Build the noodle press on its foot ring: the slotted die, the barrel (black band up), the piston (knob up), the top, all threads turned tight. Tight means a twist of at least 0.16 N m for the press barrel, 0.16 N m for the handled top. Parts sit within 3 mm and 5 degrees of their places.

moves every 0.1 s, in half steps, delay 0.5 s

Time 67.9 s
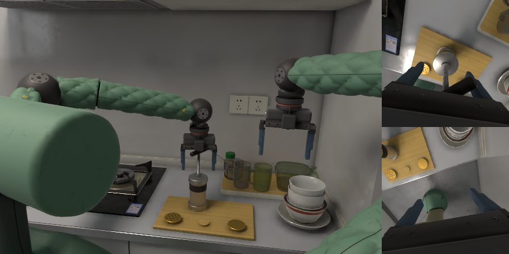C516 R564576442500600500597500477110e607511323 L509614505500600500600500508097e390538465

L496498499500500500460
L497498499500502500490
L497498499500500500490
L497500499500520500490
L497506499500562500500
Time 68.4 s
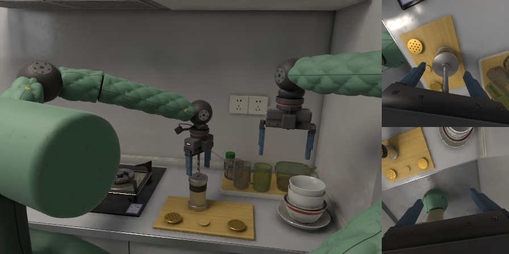C516 R564576442500600500597500477110e607512323 L509615505500600500566500575083e394529459

L497508499500594500500
L497512499500608500500
L497512499500610500500e497554528
L497512497500608500500e498550526
L497512497500608500500e500552525
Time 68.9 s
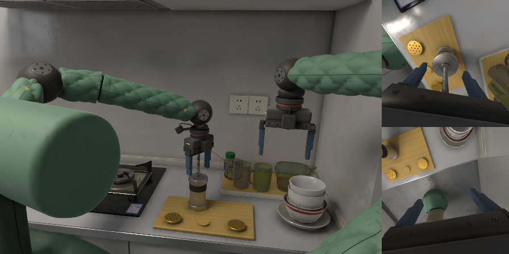C516 R564576442500600500597500477110e607512323 L509615505500600500574500567083e394530460

L497512499498610501500e500554525
L497514499500610500500e502554525
L495516497500610500500e501552523
L496518499500610500500e503552522
L497520499500612500500
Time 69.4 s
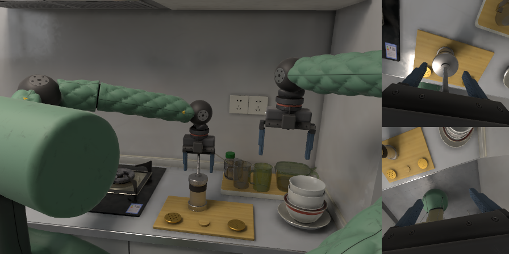C516 R564576442500600500597500477110e607511323 L509616505500600501597500477083e390540465

L497522499500610500500
L497522499500612500500
L497522499500610500500e505546515
L496522499500608500500e504542513
L496522499501608502500e507546515
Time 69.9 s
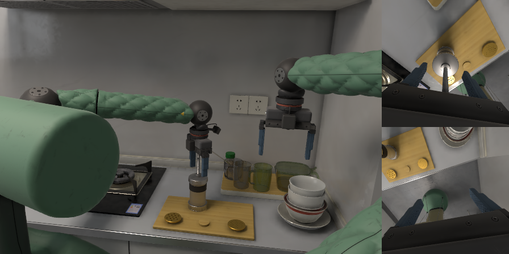C516 R564576442500600500597500477110e607511323 L509616505500600501534501406083e387549470

L496522499501610502500e504544513
L496522499500588500500e506536511
L497522499500548500500
hold
hold
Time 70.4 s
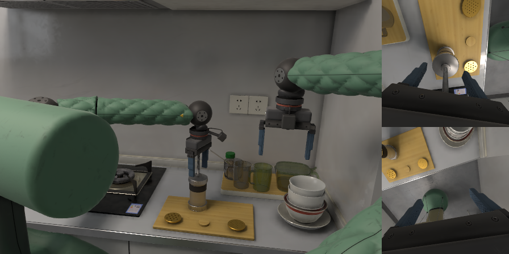C516 R564576442500600500597500477110e607512324 L509616505500600501439501421083e386557473

hold
L497524499498516501500
L497528499498532501500
L497530499500540500500
L497530499500540500500
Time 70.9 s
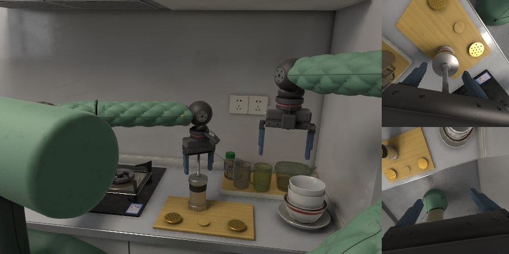C516 R564576442500600500597500477110e607512324 L509616505500600501408500460083e386561474

L497532499500542500500
L496532499498540501500
L496532499498540501500
L497532499500540500500
L497532499500530500500
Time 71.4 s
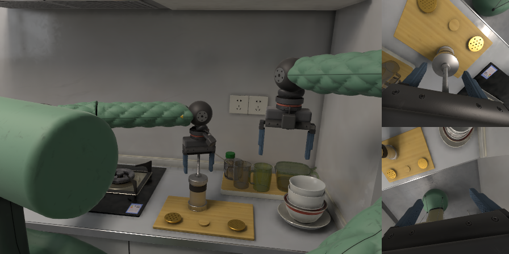C516 R564576442500600500597500477110e607512324 L509616505500600501402500481083e386563475

L497532499498520501500
L497532499498516501500e506518504
L497498499500494500500e509504501
hold
hold
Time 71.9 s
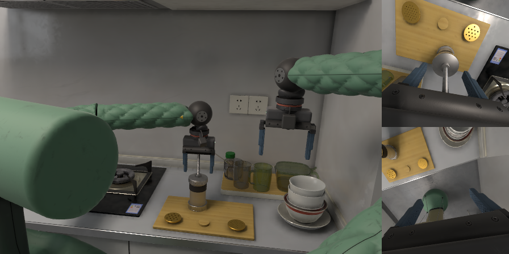C516 R564576442500600500597500477110e607512324 L509616505500600501401500515083e386566475

hold
hold
L497494497
hold
hold
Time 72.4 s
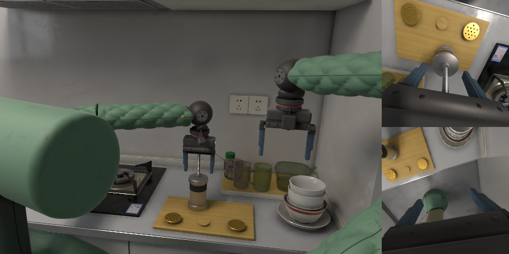C516 R564576443500600500597500477110e607512324 L509616506500600500401500517083e386566475

hold
L497494497500500500517
hold
hold
hold
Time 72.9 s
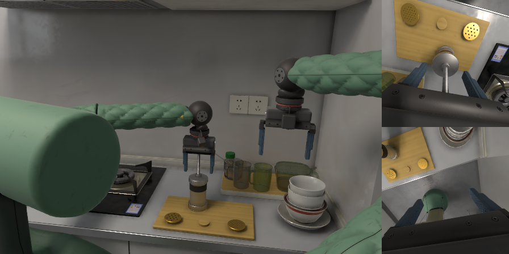C516 R564576443500600500597500477110e607512323 L509616505500600501401500517083e386566475

hold
hold
L497488499
L497458499
L497426499
L497400497
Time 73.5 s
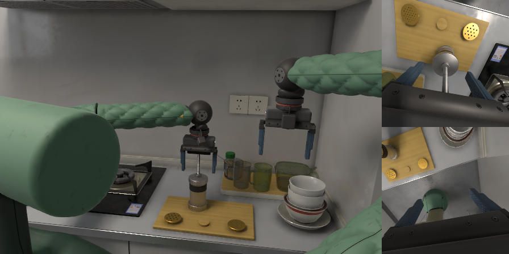C516 R564575442500600500597500477110e607512323 L509616505500600501401500517100e386565475

L493392492500496500500
L483396480500484500500e505452484
L468414462500468500500e484454482
L449444437499446498500e456460483
L437470420499430498500
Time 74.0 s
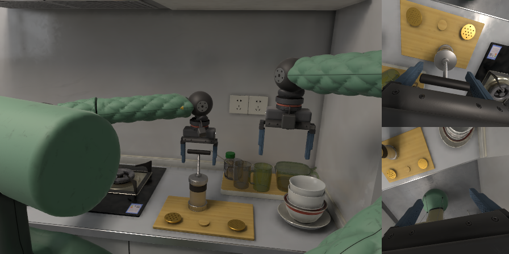C516 R564576442500600500597500477110e607512323 L509605505500600501401500517100e386562474

L434480415500426500500
L440484421498432501500
L454490437498446501500
L467492458498462501500
L482496478
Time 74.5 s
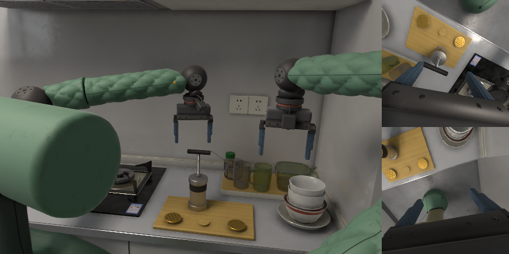C516 R564576442500600500597500477110e607512323 L502585495501600501401501487100e380549469

L494496494500496500500e502500499
Le507500502
hold
hold
hold
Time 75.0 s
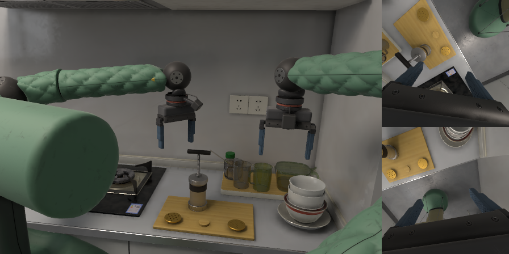C516 R564576442500600500597500477110e607512323 L489582479500600501419500442100e365541464

hold
hold
hold
hold
hold
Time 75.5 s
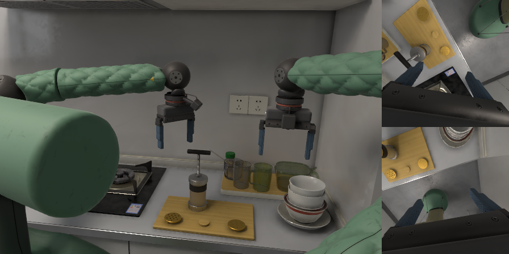C516 R564576442500600500597500477110e607512323 L489581479500600501419500441100e364540464

hold
hold
hold
hold
hold
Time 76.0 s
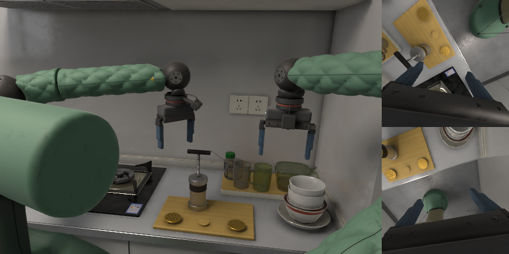C516 R564576442500600500597500477110e607512323 L489582479500600501419500441100e364540464

done
